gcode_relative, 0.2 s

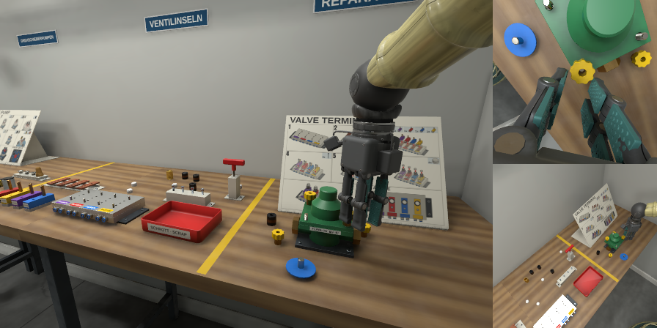R 780 -204 108, 0 1 -100, 82 -57 -1, 30. Base. Camera 313 -227 321, 84 48 -26, 50 -87 -1

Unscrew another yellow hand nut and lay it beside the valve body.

G91 G1 X8.9 Y17.5 Z-0.5
